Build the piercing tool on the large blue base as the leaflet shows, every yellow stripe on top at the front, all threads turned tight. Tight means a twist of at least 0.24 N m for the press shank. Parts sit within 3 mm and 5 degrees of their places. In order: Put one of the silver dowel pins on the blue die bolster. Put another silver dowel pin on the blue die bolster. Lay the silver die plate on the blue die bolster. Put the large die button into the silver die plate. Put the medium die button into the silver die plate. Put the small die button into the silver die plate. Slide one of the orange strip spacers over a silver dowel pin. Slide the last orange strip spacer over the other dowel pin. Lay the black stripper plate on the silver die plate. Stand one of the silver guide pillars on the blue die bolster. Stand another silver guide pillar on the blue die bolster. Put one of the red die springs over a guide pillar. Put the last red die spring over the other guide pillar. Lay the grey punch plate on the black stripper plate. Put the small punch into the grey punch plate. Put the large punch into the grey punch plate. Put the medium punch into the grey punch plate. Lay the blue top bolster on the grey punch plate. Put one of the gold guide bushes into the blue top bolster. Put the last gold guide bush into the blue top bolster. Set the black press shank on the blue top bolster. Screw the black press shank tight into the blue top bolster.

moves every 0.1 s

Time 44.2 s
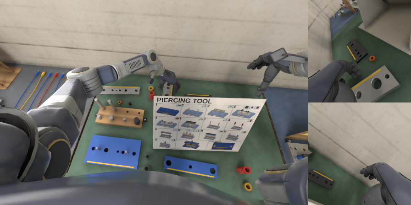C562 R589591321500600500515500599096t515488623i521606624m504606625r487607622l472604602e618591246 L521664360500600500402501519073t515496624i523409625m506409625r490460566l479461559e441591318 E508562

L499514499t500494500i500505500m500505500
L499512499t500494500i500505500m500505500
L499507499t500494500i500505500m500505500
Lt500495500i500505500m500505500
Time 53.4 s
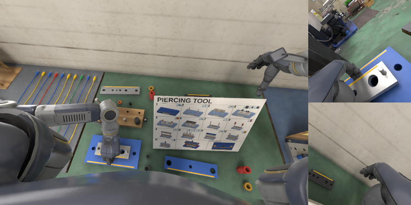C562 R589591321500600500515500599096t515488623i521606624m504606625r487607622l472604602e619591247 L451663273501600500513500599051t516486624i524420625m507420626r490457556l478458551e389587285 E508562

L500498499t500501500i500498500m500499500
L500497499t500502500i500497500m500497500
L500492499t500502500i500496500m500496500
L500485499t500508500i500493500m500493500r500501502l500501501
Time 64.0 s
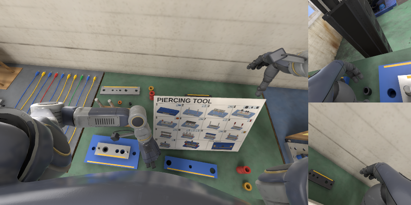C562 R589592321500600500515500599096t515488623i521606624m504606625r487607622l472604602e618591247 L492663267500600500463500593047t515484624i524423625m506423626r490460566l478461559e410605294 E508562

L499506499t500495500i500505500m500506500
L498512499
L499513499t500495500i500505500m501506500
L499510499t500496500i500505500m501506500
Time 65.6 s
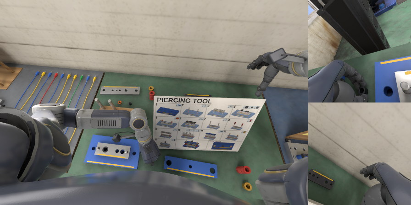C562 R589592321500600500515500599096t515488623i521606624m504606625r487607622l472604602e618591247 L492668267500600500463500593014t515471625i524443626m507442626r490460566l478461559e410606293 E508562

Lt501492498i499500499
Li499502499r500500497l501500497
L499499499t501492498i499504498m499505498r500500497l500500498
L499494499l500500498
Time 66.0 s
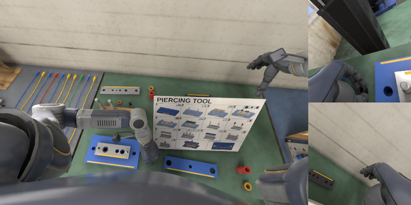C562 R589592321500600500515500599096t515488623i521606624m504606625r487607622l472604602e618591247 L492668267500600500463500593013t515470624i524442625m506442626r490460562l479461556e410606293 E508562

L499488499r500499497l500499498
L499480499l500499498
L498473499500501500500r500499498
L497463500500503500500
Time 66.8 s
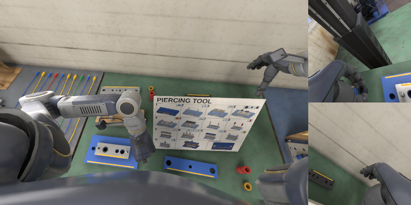C562 R589592321500600500515500599096t515488623i521606624m504606625r487607622l472604602e618591247 L485637268500600500474500596013t515470625i524442625m506443626r490458558l478459553e407598299 E508562

L461478505500507500500
L456497506499507500500r499499498
L457515505499507501500
L466532503500507501500
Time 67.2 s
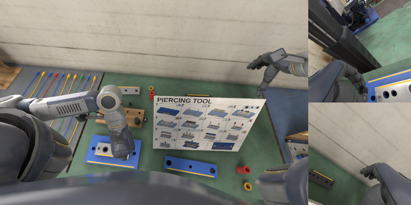C562 R589591321500600500515500599096t515488623i521606624m504606625r487607622l472604602e619591247 L467638271501600500484500599013t515470625i524442625m506443625r490458556l478458552e393589289 E508562

L477541503500506501500
L488538502
L496530500500502500500
L499521499
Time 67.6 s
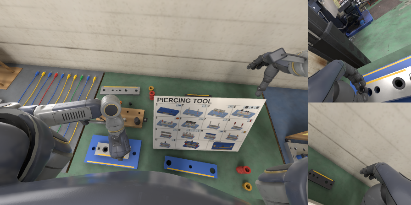C562 R589592321500600500515500599096t515488623i521606624m504606625r487607622l472604602e618591247 L462654272500600499489501599013t515470625i524442625m506443625r489457556l478458552e390590284 E508562

L499513499
L499506499
hold
L500500499
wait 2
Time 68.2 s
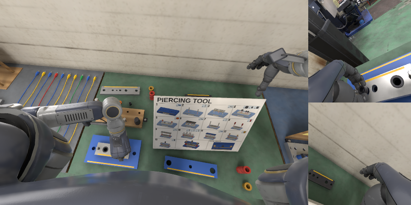C562 R589592321500600500515500599096t515488623i521606624m504606625r487607622l472604602e618591247 L462656272500600500489500599013t515470625i524442625m506443625r489457556l478458552e391591284 E508562

L500501498
L500503497
L500505498
L500505499
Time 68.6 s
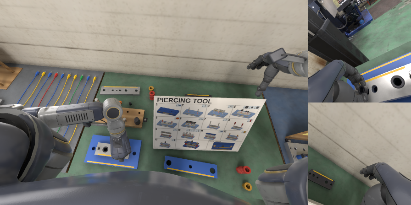C562 R589592321500600500515500599096t515488623i521606624m504606625r487607622l472604602e618591247 L463658271500600500489501599013t515470625i524442625m506443625r489457556l478458552e391591284 E508562

L500504499
L500503499
hold
hold
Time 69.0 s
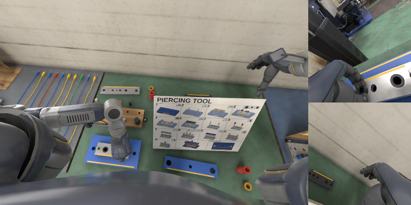C562 R589592321500600500515500599096t515488623i521606624m504606625r487607622l472604602e618591247 L463659271500600500489500599013t515470625i524443625m506443625r489457556l478458552e391592284 E508562

Lt500492498i500502499m500505498
L499499499t500497500i500501500m500502500
Lt500501500i500499500m500499500
Lt500502500i500498500m500498500
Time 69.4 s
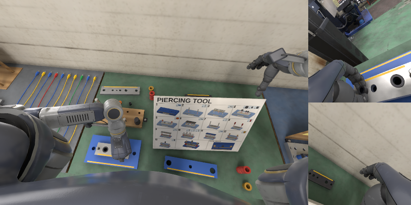C562 R589592321500600500515500599096t515488623i521606624m504606625r487607622l472604602e618591247 L463659271500600500489500599014t515471625i524442625m507442626r489457556l478458552e391592284 E508562

Lt500503500i500496500m500497500
Lt500504500i500495500m500496500
Lt500508499i500489500m500488499r500501502l500500502
Lt500505499r500502506l501502505
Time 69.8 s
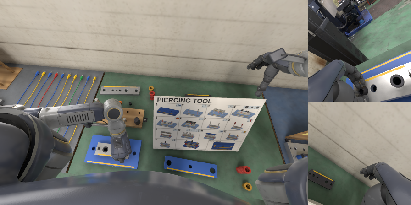C562 R589592321500600500515500599096t515488623i521606624m504606625r487607622l472604602e618591247 L463659271500600500489500599025t515476625i524436625m507436626r490458557l478458552e391592284 E508562

Lt500502499r500500505l500501503
Lr500501503l501503504
Lt500499500i500499500r500500502l501502503
Lr500500502l501501503
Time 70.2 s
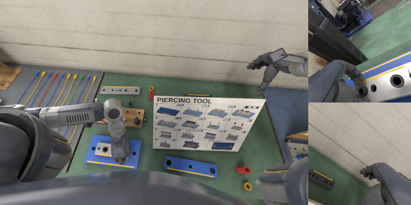C562 R589592321500600500515500599096t515488623i521606624m504606625r487607622l472604602e618591247 L463659271500600500489500599034t515478624i524429625m507429625r490459562l479462557e391592284 E508562

Lr500500502
Lr500500502
Ll500499501
Lr500500502
hold
L502500499r500501501
L506500499
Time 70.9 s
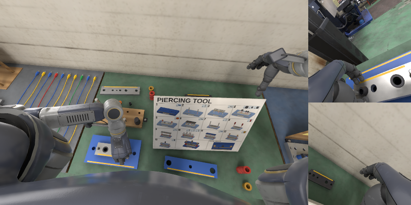C562 R589592321500600500515500599096t515488623i521606624m504606625r487607622l472604602e618591247 L463659271500600500489500599034t515478624i524429625m507429625r490459566l478461559e392592284 E508562

L508500498
L509500497
L508501497
L506501497
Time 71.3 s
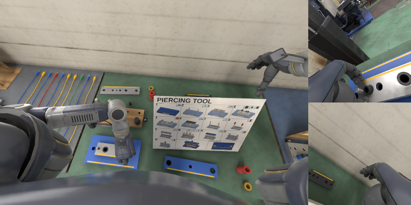C562 R589592321500600500515500599096t515488623i521606624m504606625r487607622l472604602e618591247 L467659271500600500489500599034t515478624i524429625m507429625r490460566l478461559e394595286 E508562

L503500497
L501500496
L499500496
L498500497
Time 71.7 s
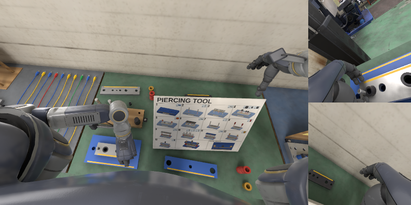C562 R589592321500600500515500599096t515488623i521606624m504606625r487607622l472604602e618591247 L468659269500600500489500599034t515478624i524429625m507429625r490460566l478461559e395595286 E508562

L497500497
L497500497
L497500498
L497500498
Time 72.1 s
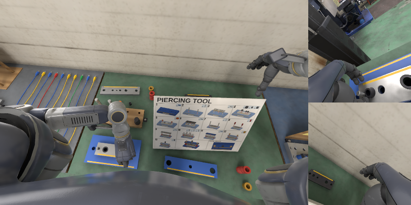C562 R589592321500600500515500599096t515488623i521606624m504606625r487607622l472604602e618591247 L467659269500600500489500599035t514478624i524429625m507429625r490460566l478461559e394595285 E508562

L497500498
L498500498
hold
Lt503499500
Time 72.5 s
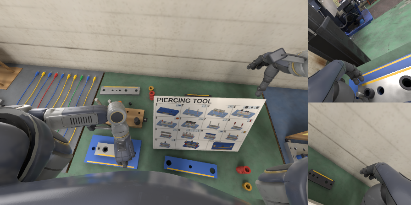C562 R589592321500600500515500599096t515488623i521606624m504606625r487607622l472604602e618591247 L466659268500600500489500599035t514478624i524429625m507429625r490460566l478461559e393594285 E508562

hold
hold
hold
hold
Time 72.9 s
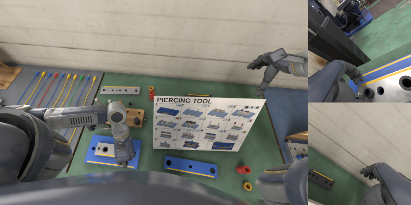C562 R589592321500600500515500599096t515488623i521606624m504606625r487607622l472604602e618591247 L466659269500600500489500599035t515478624i524429625m507429625r490460566l478461559e393594285 E508562

hold
L500501500t501499500
Lt501498501
hold
L499501500
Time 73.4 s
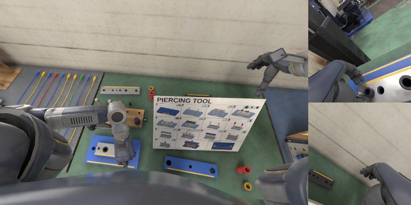C562 R589592321500600500515500599096t515488623i521606624m504606625r487607622l472604602e618591247 L466659269500600500489500599034t516477625i524429625m507429625r490460566l478461559e394594285 E508562

hold
L500502501
Lt500500499
hold
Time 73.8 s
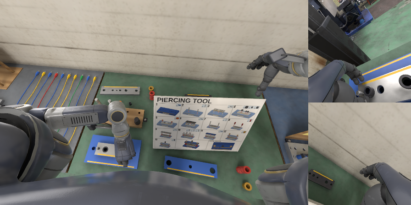C562 R589592321500600500515500599096t515488623i521606624m504606625r487607622l472604602e618591247 L466659269500600500489500599032t516476625i524429625m507429625r490460566l478461559e394594285 E508562

Lt499502500
hold
Lt499503500
L499501500t499502500i500504500m500504500
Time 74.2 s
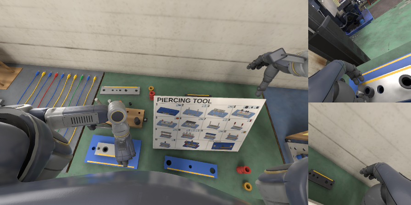C562 R589592321500600500515500599096t515488623i521606624m504606625r487607622l472604602e618591247 L466659269500600500489500599033t516476624i524429625m507429625r490460566l478461559e394594285 E508562

L498499503t499501500
L497497506t499501500i500504500m500504500
L495498506i500504500m500504500
L492499504i500504500m500504500
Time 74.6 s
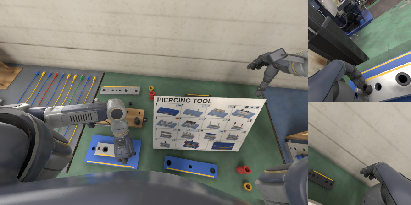C562 R589592321500600500515500599096t515488623i521606624m504606625r487607622l472604602e618591247 L465658271500600500489500599029t515477624i524434625m507433625r490460566l478461559e393593285 E508562

L492499502i500505500m500504500
L493500500i500505500m500504500
Li500505500m500504500
Li500505500m500504500
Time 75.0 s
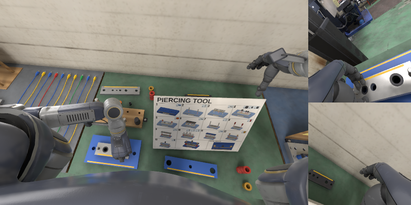C562 R589591321500600500515500599096t515488623i521606624m504606625r487607622l472604602e618591247 L463658272500600500489501599024t515477624i524440625m507439625r490460566l478461559e391592284 E508562

Li500505500m500505500
Li500505500m500505500
Li500505500m500505500
Li500505500m500505500
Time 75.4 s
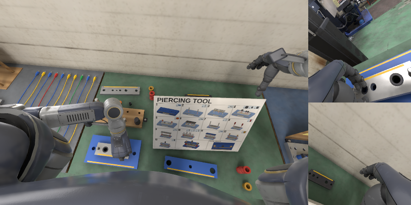C562 R589592321500600500515500599096t515488623i521606624m504606625r487607622l472604602e618591247 L463658272500600500489500599018t515477624i524446626m507444625r490460566l478461559e391592284 E508562

Li500504500m500505500
Lt500495500i499502499m500501499
Lt501492499i499502499m500501499r500500497l501500498
Lt500493500m500501500r501500500l501500500
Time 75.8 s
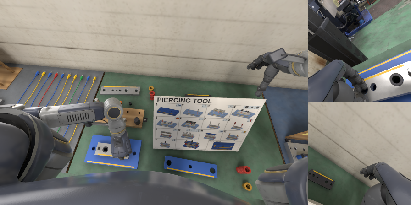C562 R589592321500600500515500599096t515488623i521606624m504606625r487607622l472604602e618591247 L463658272500600500489500599010t515474624i523450625m507448624r490460566l479461559e391592284 E508562

Lt500495501i500500501
Lt500496501r500500501
Lt500495500l500500501
L500497499t500501500i500488500m500488500
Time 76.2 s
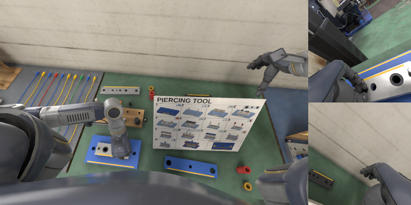C562 R589592321500600500515500599096t515488623i521606624m504606625r487607622l472604602e618591247 L463658272500600500489500599003t515467625i523449626m507449625r490460566l479461559e391592284 E508562

L499490499t500511500i501480500m500479501
L499481503500498500500t500515500i501477500m500482500
L500471512500494500500i500484499m500486500
L501468523500487500500
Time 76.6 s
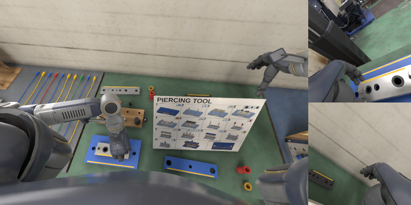C562 R589592321500600500515500599096t515488623i521606624m504606625r487607622l472604602e618591247 L463650275500600500485500599037t515480624i524427626m507429625r490460566l479461560e390589284 E508562

L501474536500476500500
L501482545500467500500
L501490548500462501500e493499486
L501495548501460501500e496502487
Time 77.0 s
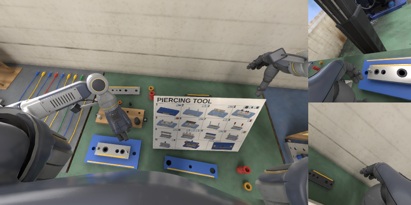C562 R589592321500600500515500599096t515488623i521606624m504606625r487607622l472604602e618591247 L464642293500600499443501582042t515482624i524424625m507425625r490460566l479461560e387587279 E508562

L501498547501460500500e498506486
L502500546501460500500e500509488
L502503547501460500500e502510491
L501507548501459500500e504511493
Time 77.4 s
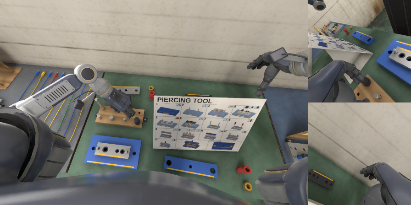C562 R589591321500600500515500599096t515488623i521606624m504606625r487607622l472604602e619591247 L465641314500600499406500535042t515482624i524424625m507425625r490460566l479461560e386590274 E508562

L501512548501459500500e506512494
L501517545501461500500e508514496
L502525539501467500500e510516499
L502531530501475500500
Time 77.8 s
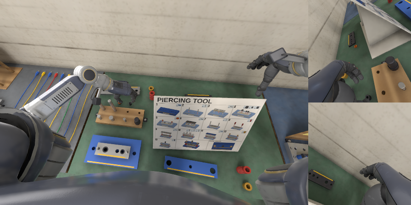C562 R589591321500600500515500599096t515488623i521606624m504606625r487607622l472604602e619591247 L465649334500600499402499479042t515482624i524424625m507425625r490460566l479461560e390596273 E508562

L501532519501484500500
L500529509501492500500
L500521502501497500500
L500513499
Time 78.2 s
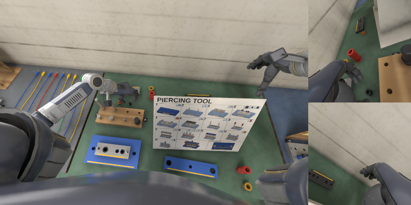C562 R589591321500600500515500599096t515488623i521606624m504606625r487607622l472604602e618591247 L466661340500600499407500463042t515482624i524424625m507425625r490460566l479461560e394602272 E508562

hold
L500501499
L500500499
hold
L500502499t500494500i500504500m500505500
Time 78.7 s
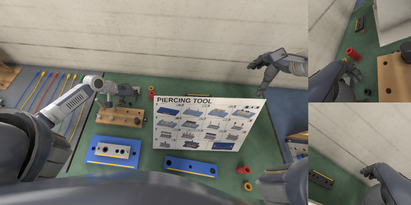C562 R589591321500600500515500599096t515488623i521606624m504606625r487607622l472604602e618591247 L466663340500600500407500463042t515482624i524424625m507425625r490460566l479461560e394603272 E508562

L499507499
L499512499i500504500m500505500
L499512499t500496500i500504500m500505500
L499509499501500500500t500496500i500504500m500505500
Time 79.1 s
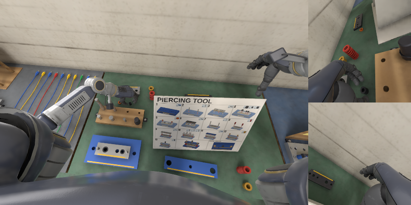C562 R589591321500600500515500599096t515488623i521606624m504606625r487607622l472604602e618591247 L466667340500600500407500464031t515476624i524429625m507431625r490460566l479461560e396604271 E508562

L500505499t500496500i500504500m500505500
L500501499t500496500i500504500m500505500
Lt500496500i500504500m500505500
Lt500496500i500504500m500505500
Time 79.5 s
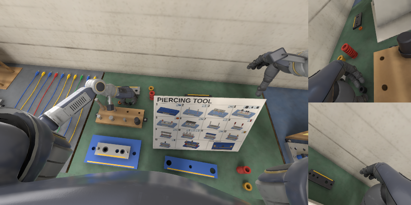C562 R589591321500600500515500599096t515488623i521606624m504606625r487607622l472604602e618591247 L466668340500600500407500463020t515471624i524434625m507437625r490460566l479461560e396605271 E508562

Lt500496500i500504500m500505500
Lt500496500i500504500m500505500
Lt499495500i500504500m500505500
Lt499500500i500504500m500503500
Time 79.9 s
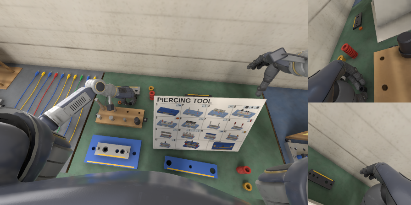C562 R589591321500600500515500599096t515488623i521606624m504606625r487607622l472604602e618591247 L466668340500600500407500463012t515467625i524439625m507443626r490460566l479461560e396605271 E508562

Li500504500m500500499
Li500505500
Li500505500
Lt501494499i500501500m499503500
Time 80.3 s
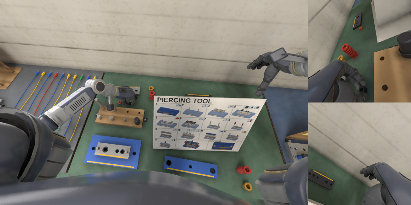C562 R589591321500600500515500599096t515488623i521606624m504606625r487607622l472604602e618591247 L466668340500600500407500463011t515469625i524443626m507442625r490460566l479461560e396605271 E508562

Lt501489498i499501499m499505499r500499498l500500498
Lt502489497r500500497
L500498499t501492498i499504499r500500497l501500497
L500493499i499505498r500500497
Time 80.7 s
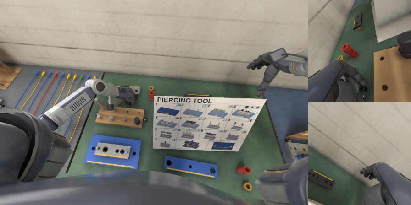C562 R589591321500600500515500599096t515488623i521606624m504606625r487607622l472604602e618591247 L466668340500600500407500463009t516466624i524441626m506444626r490460563l479461558e396605271 E508562

L500486499r500500497l500500498e494492504
L499478497500502500500t500494498r500500497l500500498
L499471494500506500500
L498465488500511500500t500493498r500499498l500499498
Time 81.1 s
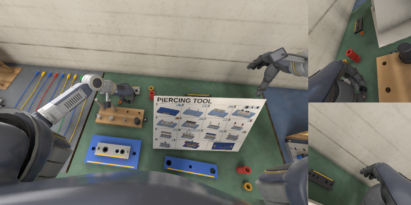C562 R589591321500600500515500599096t515488623i521606624m504606625r487607622l472604602e618591247 L465659339500600500405500467009t515467625i524443625m506444625r490460560l479461555e393601272 E508562

L497463479500519500500
L496467469500528500500t500491498m500504498
L495473462499534500500t500490498m500505498r500499499l500499498
L494480457499537500500t500490497i499505499r500499498e491482506
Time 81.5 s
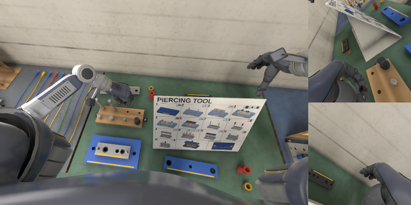C562 R589591321500600500515500599096t515488623i521606624m504606625r487607622l472604602e619591247 L464645326500600501400500506008t515467625i524443625m506444625r490459559l478459553e388593273 E508562

L494487453499539500500l500499498e492484505
L494493452499539500500r499499498e495488505
L494497452499539500500e497491506
L494500451499539500500e498491508
